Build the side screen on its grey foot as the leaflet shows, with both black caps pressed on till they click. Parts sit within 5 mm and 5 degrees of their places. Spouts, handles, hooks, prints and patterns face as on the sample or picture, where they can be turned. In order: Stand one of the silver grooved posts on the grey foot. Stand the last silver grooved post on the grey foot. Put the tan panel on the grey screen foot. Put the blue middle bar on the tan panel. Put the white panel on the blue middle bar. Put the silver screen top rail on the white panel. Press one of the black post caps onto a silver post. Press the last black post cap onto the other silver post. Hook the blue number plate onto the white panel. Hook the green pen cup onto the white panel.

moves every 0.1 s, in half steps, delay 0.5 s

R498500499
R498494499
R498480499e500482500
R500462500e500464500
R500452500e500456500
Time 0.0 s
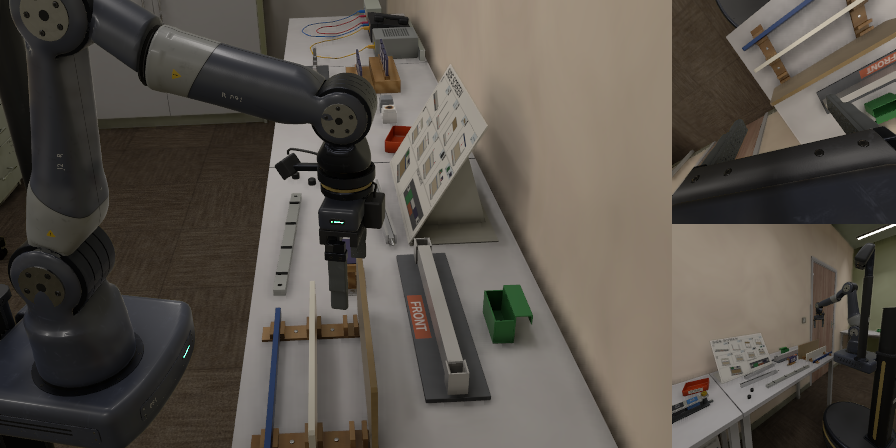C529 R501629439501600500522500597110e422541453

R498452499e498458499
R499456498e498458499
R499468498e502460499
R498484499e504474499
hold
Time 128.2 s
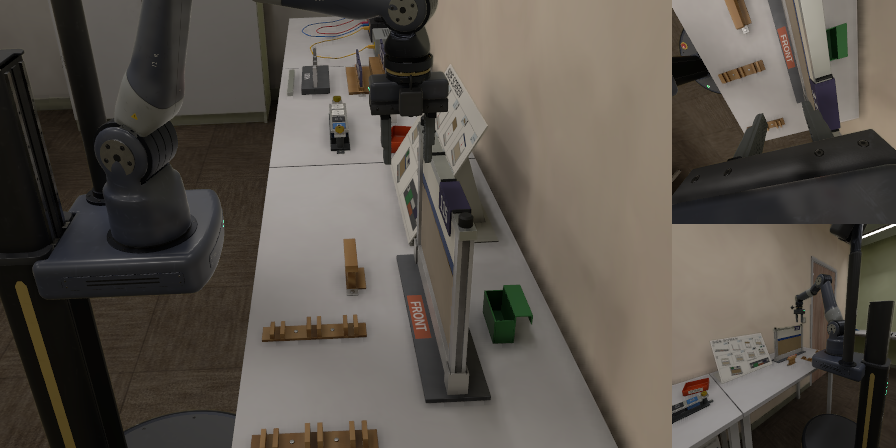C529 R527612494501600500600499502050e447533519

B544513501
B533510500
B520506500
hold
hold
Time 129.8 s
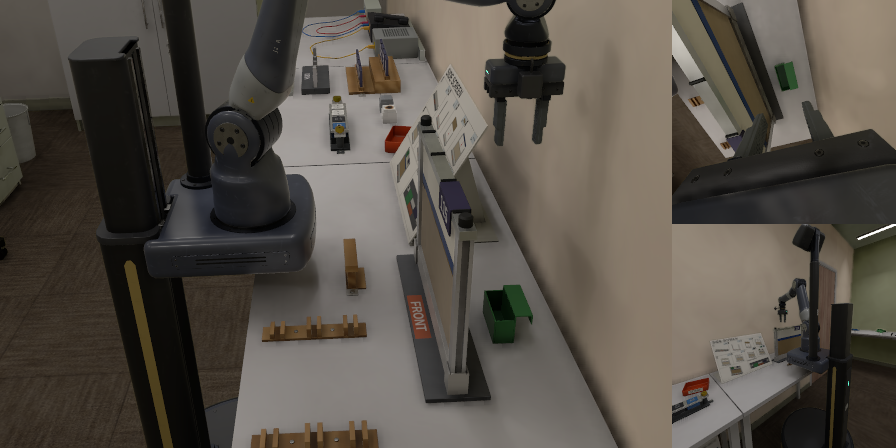C529 R570612508501600500600499502050e492533534

hold
hold
hold
hold
hold
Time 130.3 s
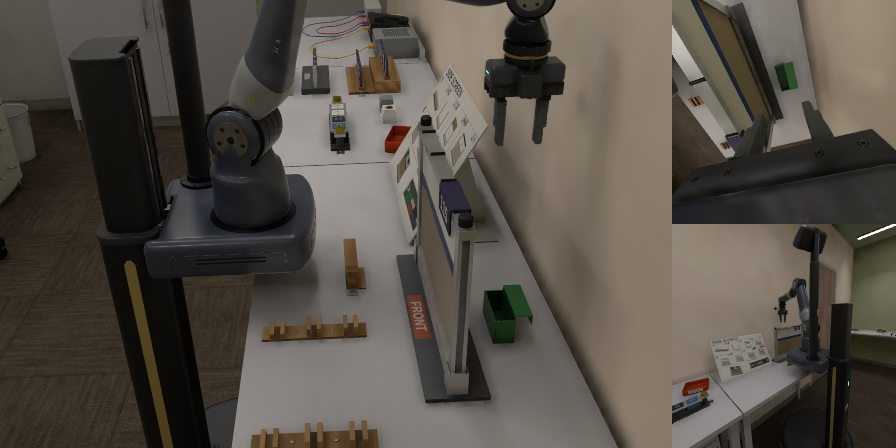C529 R570612508501600500600499502050e492533534

hold
R498516496
R498536494
R495560493500502500500
R494578492
R494590492
R494596492
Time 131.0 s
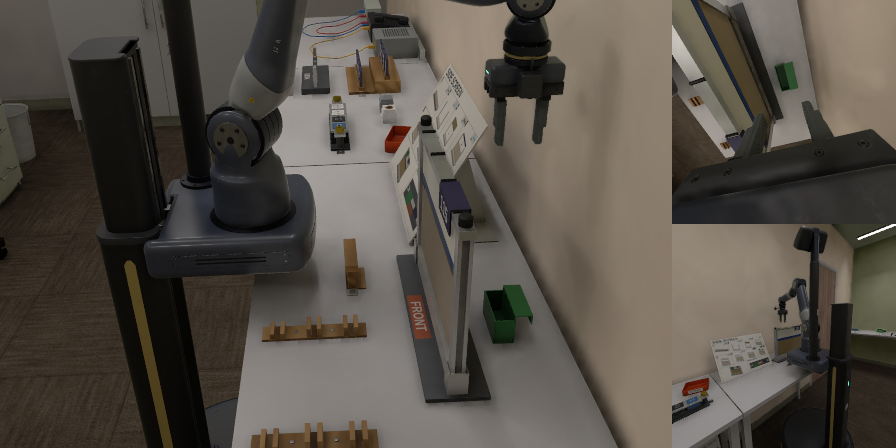C529 R570612508501600500600499502050e492533534

R495598493
R500600496
R509596496
R517596495500502500500
R524588494
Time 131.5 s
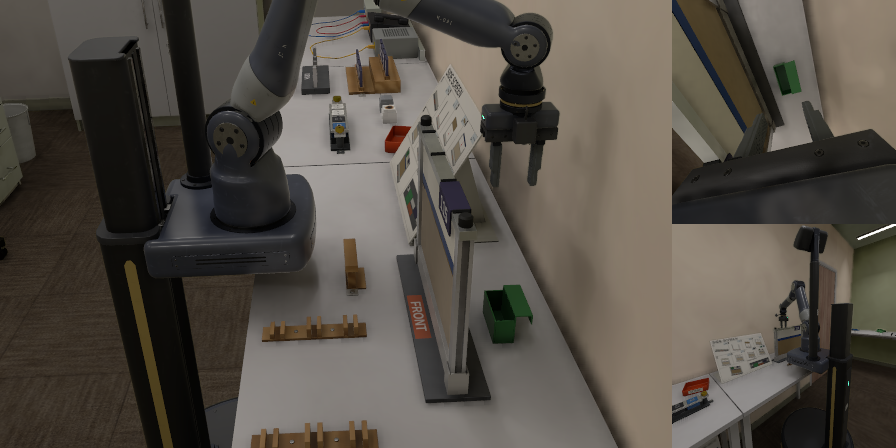C529 R570632506501600500600499501050e497535531

R526578495
R521558498
R511538500
R502518499
R500504500
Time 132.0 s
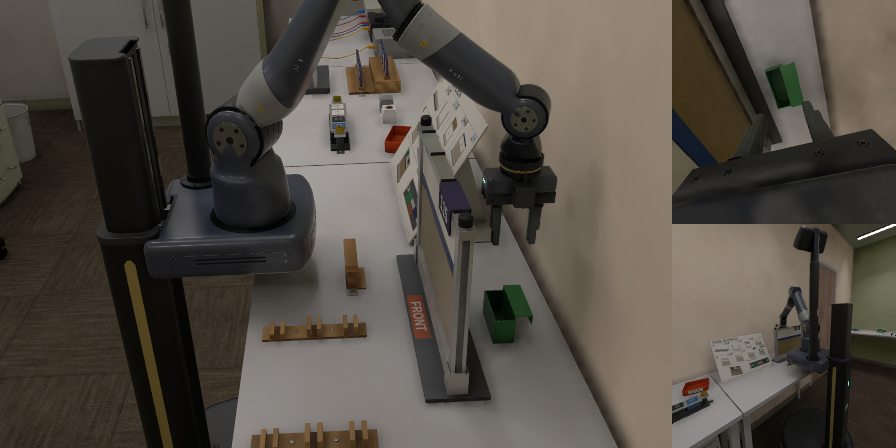C529 R572659504500600500600500500050e510544526

hold
hold
R497512499
R497528499
R498548501
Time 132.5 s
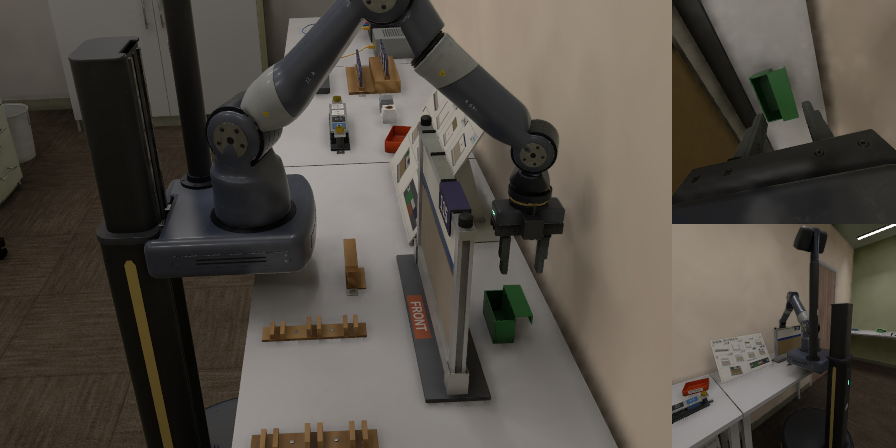C529 R576671504500600500600500500050e519553524

R500558500
R500558500
R497548499
R497534499
R498524501
R498512501
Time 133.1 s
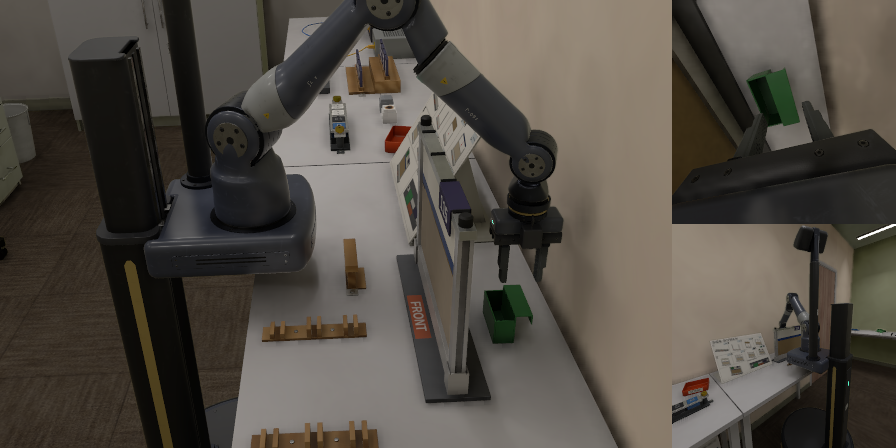C529 R576677504500600500600500500050e521556523

hold
hold
R498498501500500500479
hold
hold
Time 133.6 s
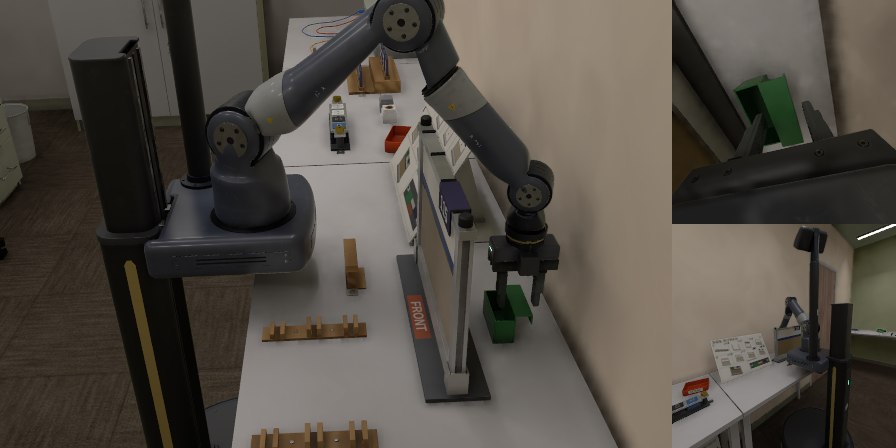C529 R576689504500600500600500500050e527563521

hold
hold
hold
R497482499
R498460501
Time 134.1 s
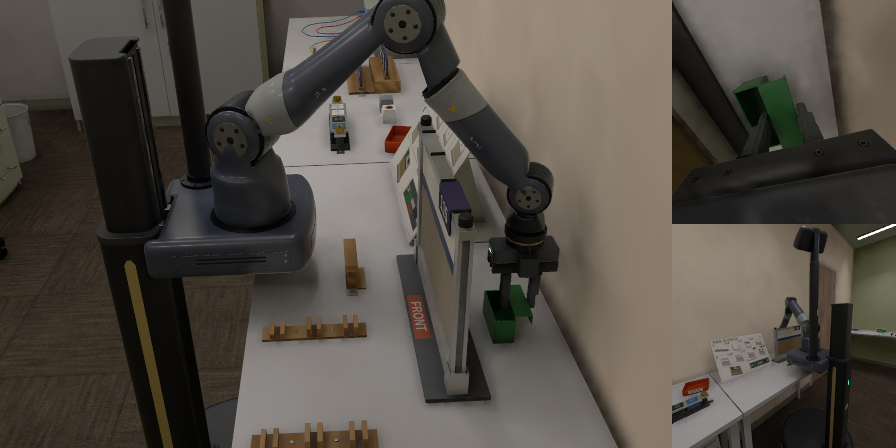C529 R576689504500600500600500500032e527564521

R499432503
R498412505
R493402509
R491396515
R489396520
R489398524500500500500
R487398527
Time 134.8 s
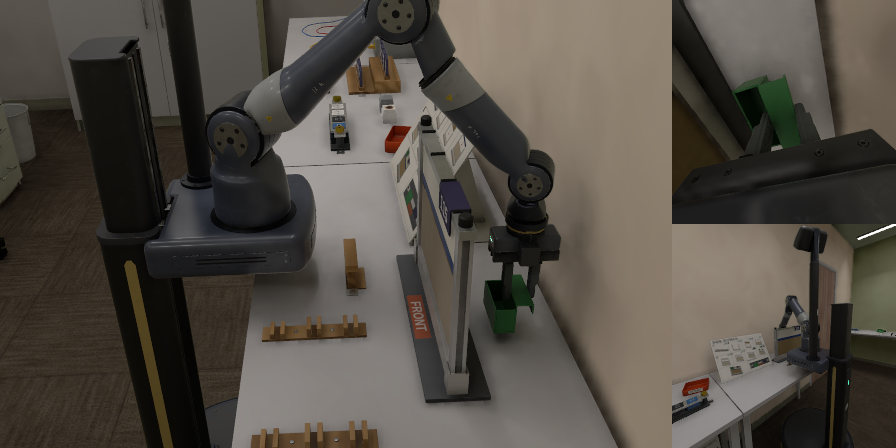C529 R576681504500600500600500500031e524559522

R484400529
R483402531
R482402534
R478402535
R475402534
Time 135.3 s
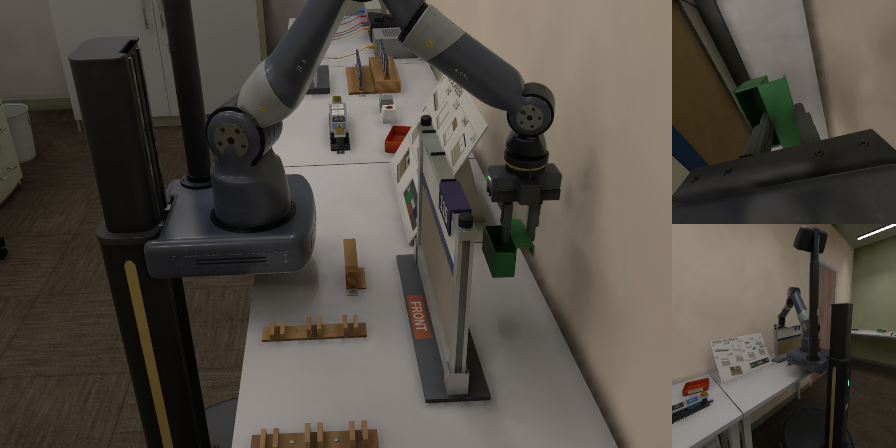C529 R574654509501600499600499500031e510544529

R472406536
R465410536
R453414539
R443426539
R429452536500498500500
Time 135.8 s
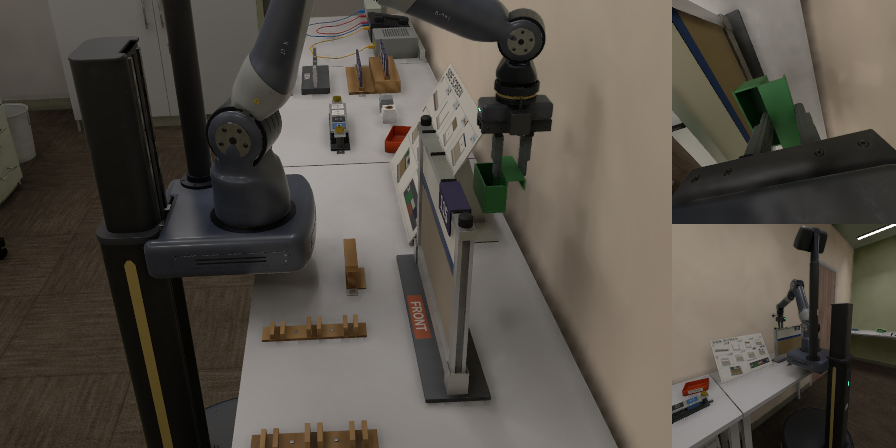C529 R570627518501600499600499500031e494533536

R416482533
R413514530
R421540529502498499500
R447562522
R475568517
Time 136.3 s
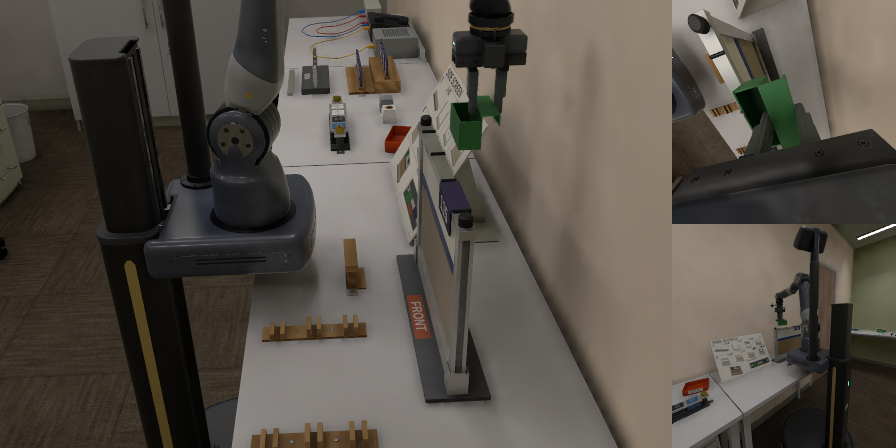C529 R559604528501600499600499500031e477527542

R496556510
R508536503
R506518500500498500500
R502504499
R500498500500500500500
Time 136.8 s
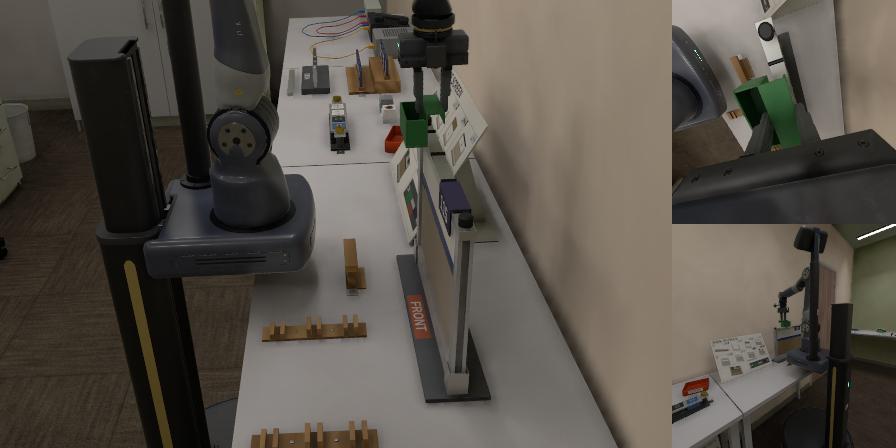C529 R539609536502600500600498502031e458525545

hold
R502500499
R506506498
R511512500
R511516500
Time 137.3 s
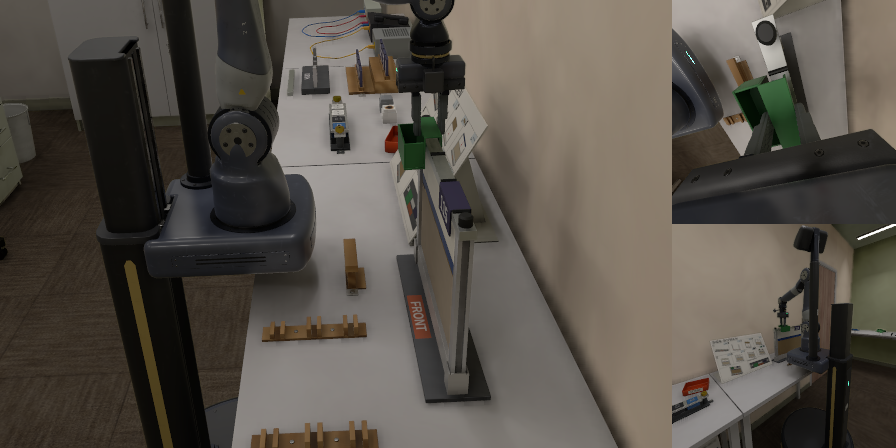C529 R539619538502600500600498503031e461525545

R506518500
R502518499
R500518500
R497516499
R497514499
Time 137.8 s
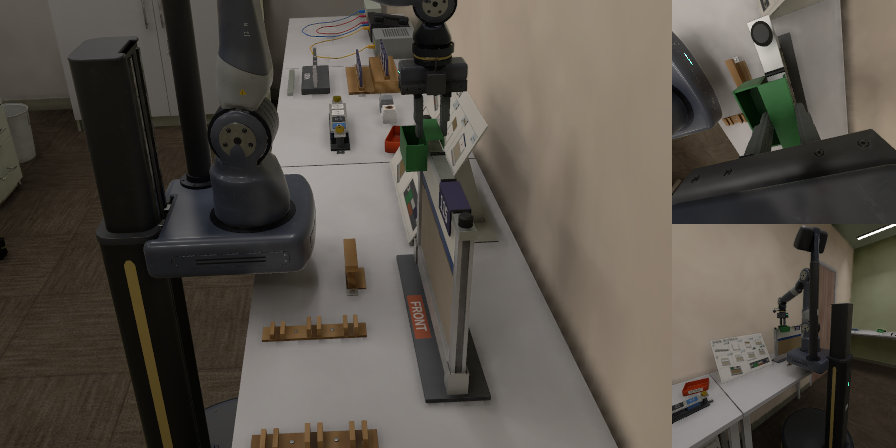C529 R540620538502600500600498503031e464525544

hold
hold
hold
hold
hold
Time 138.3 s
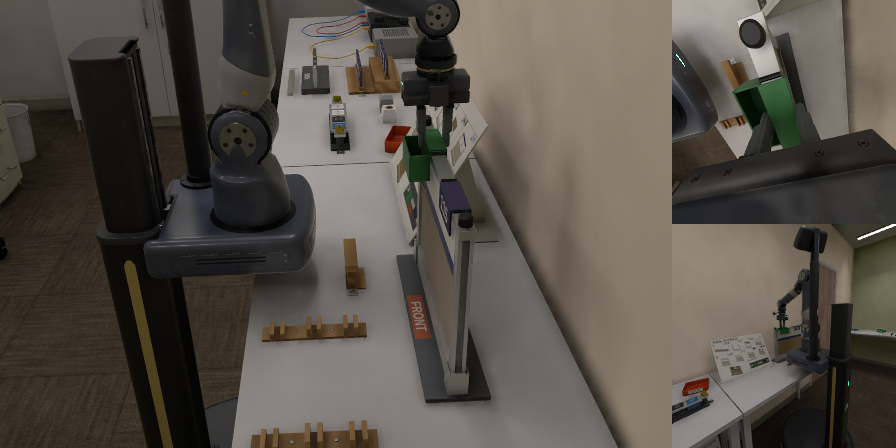C529 R541625538502600500600498503031e467525544

R499502498
hold
hold
R500502500498500501518
hold
hold
R499500498
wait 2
R499480498
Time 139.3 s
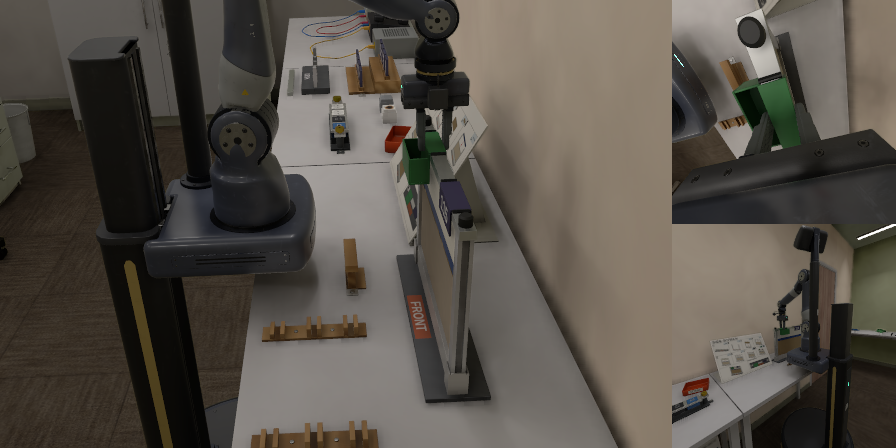C529 R541626538502600499600498503035e467525544

R501458497
R506436493
R510422487
R511414474
R509416464
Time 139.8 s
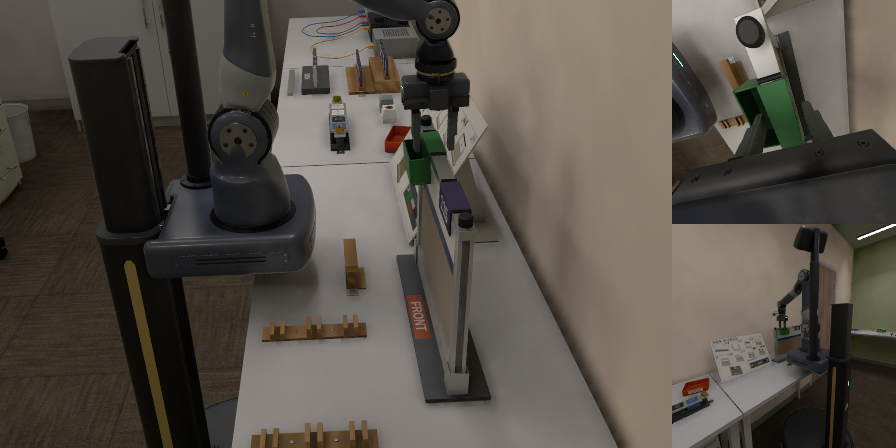C529 R541626538501600499600499503049e468525544

R498434468
R484460483
R486480493
hold
R499500498
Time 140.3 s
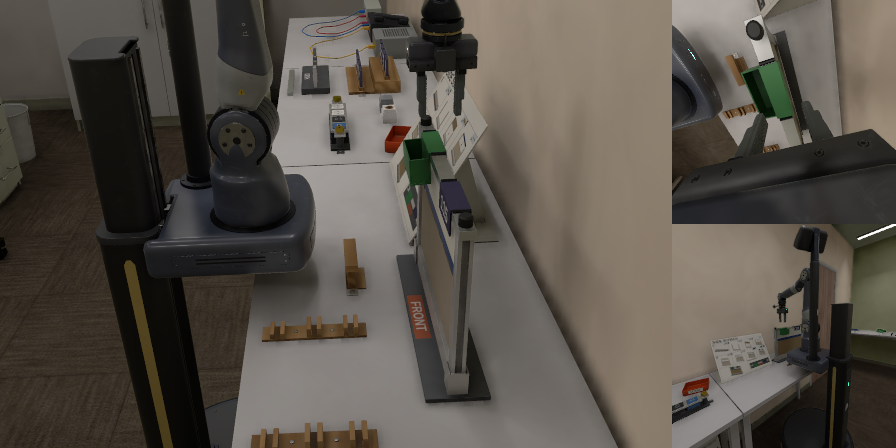C529 R543607534502600499600498503049e462525544

hold
hold
hold
hold
hold
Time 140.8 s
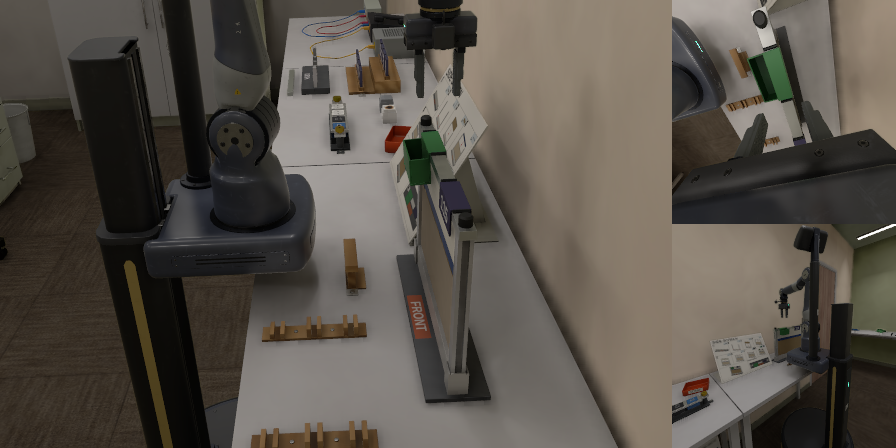C529 R541599530502600499600498503049e459525545

hold
hold
hold
hold
hold
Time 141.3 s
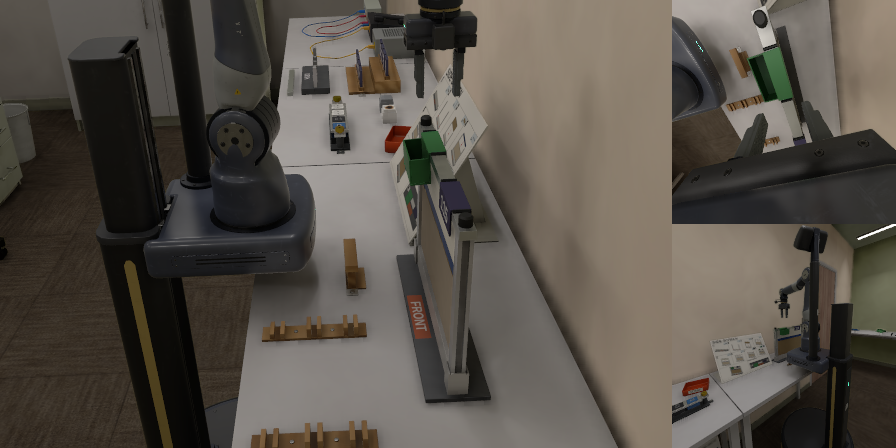C529 R541599530502600499600499503049e458525545

hold
hold
hold
hold
hold
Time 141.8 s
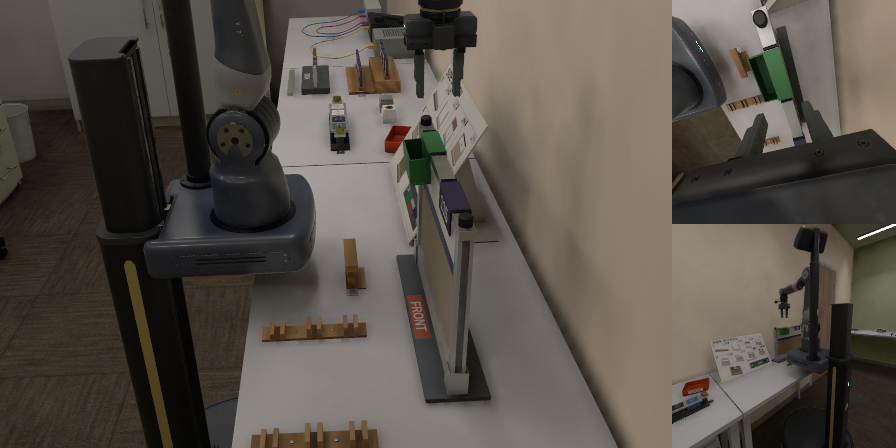C529 R541599530502600499600499503049e459525545

done
